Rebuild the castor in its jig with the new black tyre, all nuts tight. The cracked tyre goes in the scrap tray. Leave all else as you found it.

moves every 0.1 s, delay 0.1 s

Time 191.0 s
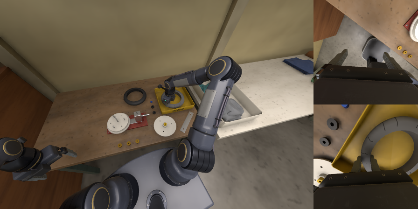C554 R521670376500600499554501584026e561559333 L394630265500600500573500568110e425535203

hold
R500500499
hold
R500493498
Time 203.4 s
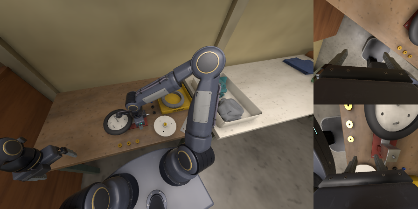C554 R476648323499600501463499593052e541546325 L394630265500600500573500568110e425535203

R565510514
R564513513
R553519511
R538523508
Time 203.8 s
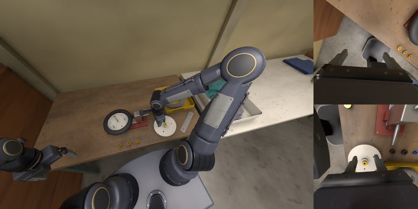C554 R506654330499600501464499593052e562542313 L394630265500600500573500568110e425535203

R521523504
R508517501
R501509500
hold
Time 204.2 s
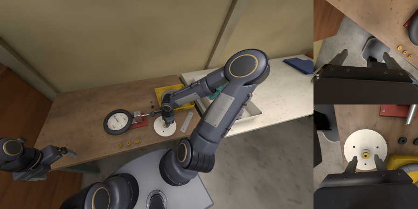C554 R513662331499600500463499593052e563545316 L394630265500600500573500568110e425535203

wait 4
R500500499
hold
hold
hold
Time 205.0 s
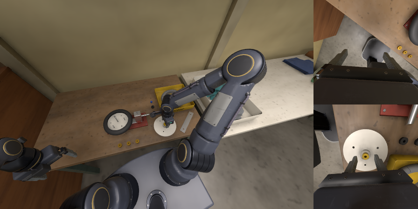C554 R513663332500600501463499593052e563545317 L394630265500600500573500568110e425535203

hold
hold
R500500500
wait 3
R500504499
R500509499
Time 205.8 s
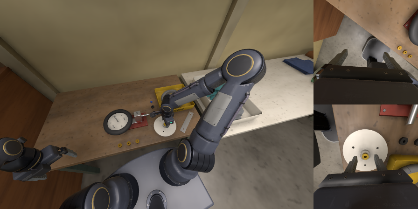C554 R513663332500600501463499593052e562545318 L394630265500600500573500568110e425535203

R500513499
R500513499
R500510499
R500506499
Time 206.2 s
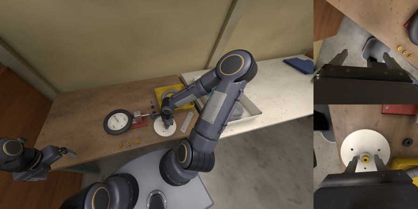C554 R513669331500600501463499593052e561548323 L394630265500600500573500568110e425535203

R501503499
hold
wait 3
R500499500500500500460
R500499500500500500460
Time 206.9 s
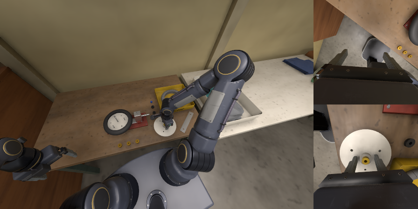C554 R513670331500600501464499593052e560549323 L394630265500600500573500568110e425535203

R500500499500500500460
hold
R500500499500500500460
R501499500500500500465
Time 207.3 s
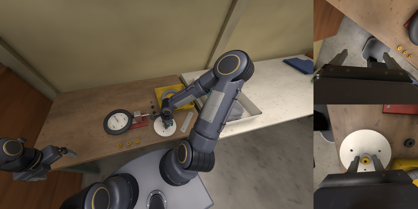C554 R513670331500600500464499593035e560549323 L394630265500600500573500568110e425535203

hold
hold
R500497499
R500492499
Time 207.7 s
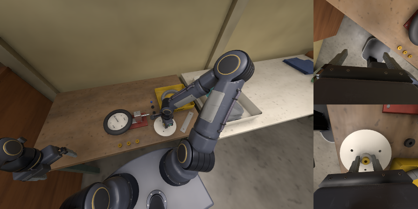C554 R513670332500600500464500593036e560549323 L394630265500600500573500568110e425535203

R497480499
R492464499
R481453500e504484473
R467449501
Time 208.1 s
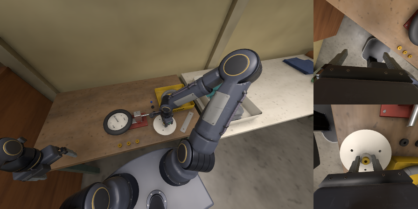C554 R511662331500600500464500593036e562545317 L394630265500600500573500568110e425535203

R455453501
R447461501
R443468502500501500500
R440471502
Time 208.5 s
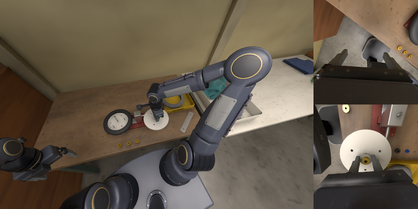C554 R491641332500600500464500593036e554542317 L394630265500600500573500568110e425535203

R439474502
R438477501
R437481501500501501500
R435483502e448517517
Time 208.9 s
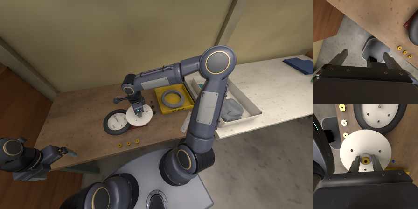C554 R465631333501600500465500593036e535547326 L394630265500600500573500568110e425535203

R438488502e447519513
R439494502e445521508
R449505502501501501500e452520504
R464518501
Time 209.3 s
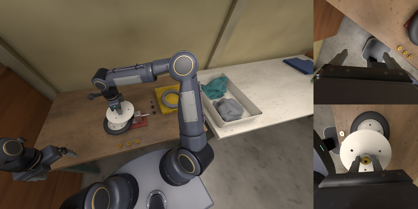C554 R441627334500600500465500594036e518553330 L394630265500600500573500568110e426535203

R479523501
R492521501
R500512501
R502504500
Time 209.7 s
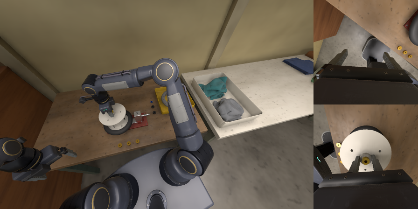C554 R430636334500600500466500594036e507560332 L394630265500600500573500568110e426535203

R502500500
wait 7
R502498499
hold
hold
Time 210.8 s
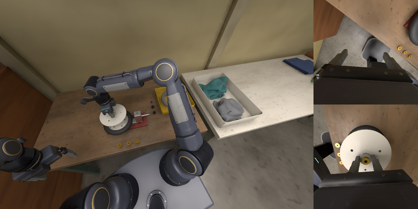C554 R431637335500600500466499594036e507560332 L394630265500600500573500568110e426535203

hold
R501503500
R501507500
R501508500
R501506500
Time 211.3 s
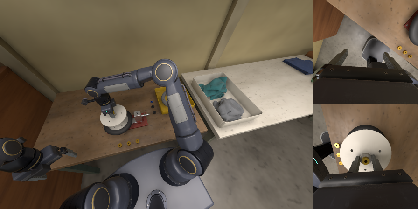C554 R431639335500600500466499594036e507561332 L394630265500600500573500568110e426535203

hold
R501500500
R501499499500500500500
hold
hold
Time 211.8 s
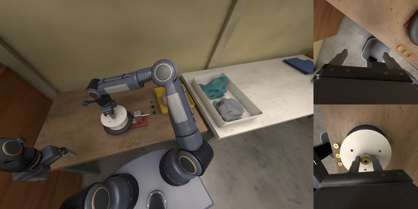C554 R431641335500600500466500594036e506561333 L394630265500600500573500568110e426535203

hold
R501502500
R501508500
R501513500
R501514500
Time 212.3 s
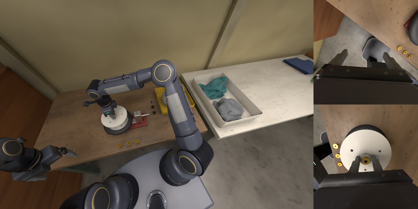C554 R431643335500600500466500594036e506563333 L394630265500600500573500568110e426535203

R501512500
R501508500
R501506500
R501506500
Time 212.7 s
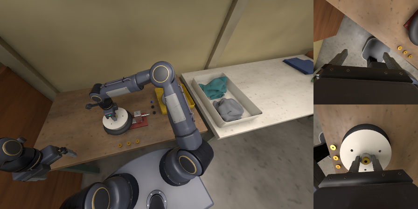C554 R431648335500600500466500594036e505564334 L394630265500600500573500568110e426535203

R501504500
hold
hold
hold
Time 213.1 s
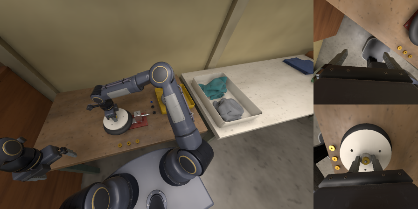C554 R431650335500600500466500594036e505565334 L394630265500600500573500568110e426535203

hold
R501503499
R501508499
R501512500
R501511500
R501509500
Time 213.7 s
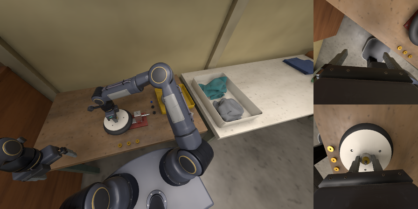C554 R431654335500600500466500594036e503567335 L394630265500600500573500568110e426535203

R501505500
R501502500
hold
hold
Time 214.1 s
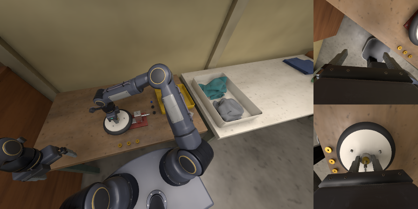C554 R431657335500600500466500594036e503567335 L394630265500600500573500568110e426535203

hold
hold
R501500499500500500510
R501500499500500500508
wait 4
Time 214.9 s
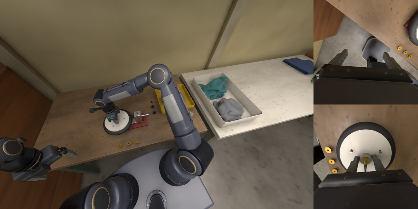C554 R431657335500600500466500594044e503567335 L394630265500600500573500568110e426535203

R501494500e503501502
R501484500
R502471498
R502460492500498500500
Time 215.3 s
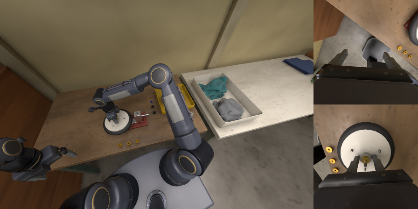C554 R431652335500600500466500594044e505565334 L394630265500600500573500568110e426535203

R505462484500494500500
R507473473500491500500
R510492461500486500500
R513511451500482500500e500495496
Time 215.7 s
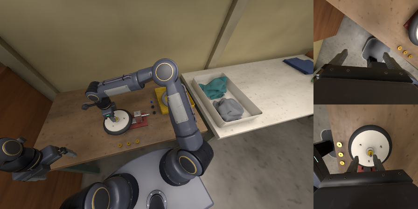C554 R432639326500600500457500590044e508558330 L394630265500600500573500568110e426535203

R514526446500481500500e494501498
R514535446500481500500
R512541454500484500500
R509546467499488500500
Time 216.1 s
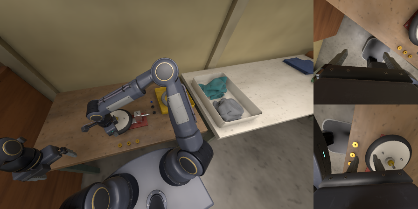C554 R438651304500600501434499575044e503559329 L394630265500600500573500568110e426535203

R505540481499493500500
R503529491
R501515498
hold
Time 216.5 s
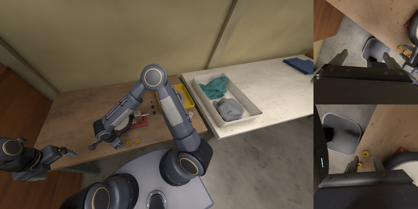C554 R440666297500600500427500569044e496565329 L394630265500600500573500568110e426535203

R501500500
hold
hold
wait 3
R501504499
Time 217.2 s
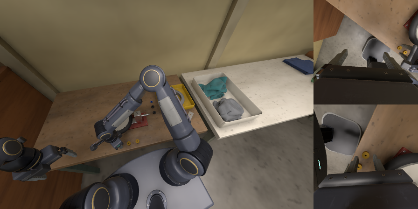C554 R439667298500600500428500569044e496565329 L394630265500600500573500568110e426535203

R501510499
R501513499
R501513499e494509503
R501510499
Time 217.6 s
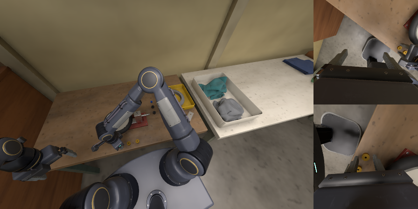C554 R439672297500600500428500569044e494567330 L394630265500600500573500568110e426535203

R501507500
hold
hold
hold
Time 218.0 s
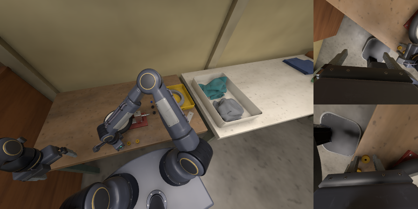C554 R439674297500600500428500569044e493569330 L394630265500600500573500568110e426535203

hold
hold
R501500499500500500460
R501499499500500500460
R501499499500500500460
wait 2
R502500500500500500472
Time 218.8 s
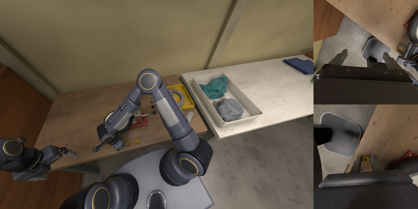C554 R439674297500600500428500569025e493569330 L394630265500600500573500568110e426535203

hold
hold
R501497500
R501492500
R501479501501497501500
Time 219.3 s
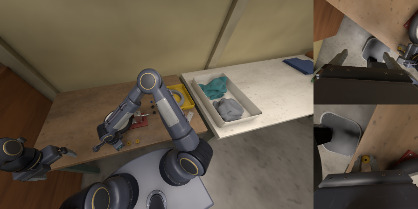C554 R439674297500600500428500569025e493569330 L394630265500600500573500568110e426535203

R502462503500493501500
R502450512500483500500
R502447524500467499500e532491512
R503452533500454499500e532500517
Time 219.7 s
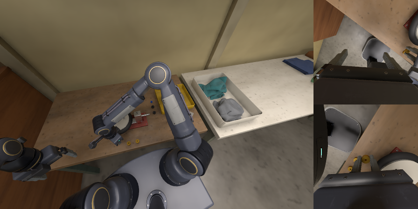C553 R440657301500600500416500555025e501562330 L394630265500600500573500568110e426535203

R505461538500446500500e530506519
R505473540500444500500
R504481540500444500500
R504486540500443500500
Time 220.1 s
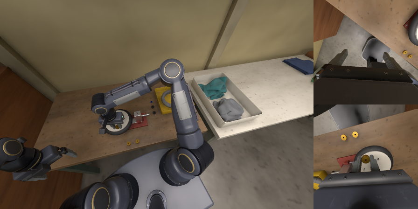C554 R441642318500600500402500480025e513564338 L394630265500600500573500568110e426535203

R504489541501442500500e514519516
R504496537501448500500
R503505530500458500500
R502512519500471500500
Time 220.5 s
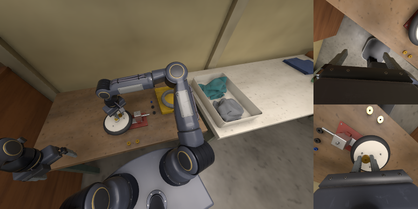C554 R442639334500600500444500417025e519572344 L394630265500600500573500568110e426535203

R502515509500485500500
R501512502
R501505499
hold
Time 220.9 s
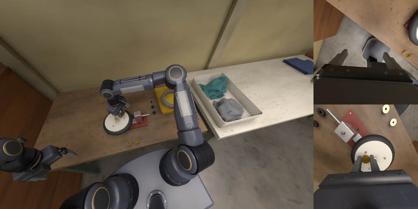C554 R443645338500600500461500408025e520576346 L394630265500600500573500568110e426535203

R501499499
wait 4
R501505499
R502511500
R502516500
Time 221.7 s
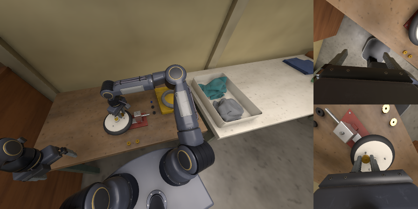C554 R443647338500600500461500408025e519577347 L394630265500600500573500568110e426535203

R501516500
R501513499500499501500e500510504
R501509499
R501508499
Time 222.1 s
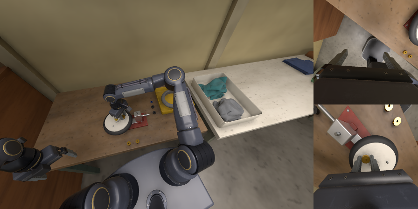C554 R443653338500600500462500408025e519581348 L394630265500600500573500568110e426535203

R501507500
R501506500
R500506499
hold
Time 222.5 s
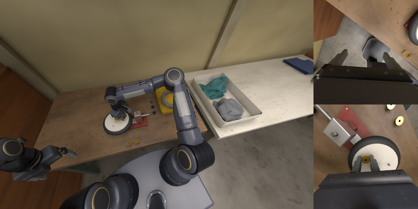C554 R443656338500600500462500408025e519582349 L394630265500600500573500568110e426535203

hold
R500501499500500500500
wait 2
R501501499500501500500
R501501499500503500500
R500501499500508500500
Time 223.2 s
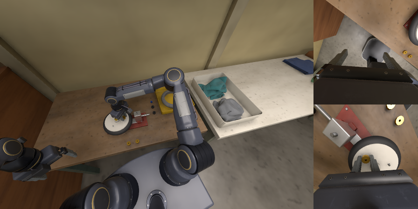C554 R443656338500600500460500408025e519581349 L394630265500600500573500568110e426535203

R500500499500516500500
R500500499500533500500
R501501500500549500500e498492496
R501501500500556500500
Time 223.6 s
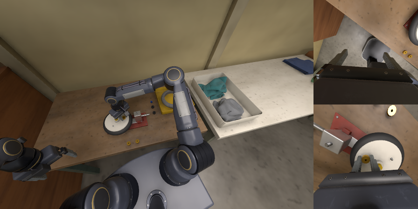C554 R443656338500600500425500434025e518579347 L394630265500600500573500568110e426535203

R501501500500558500500
R500500500500558500500e496489494
R501500500500558500500
R501500500500558500500
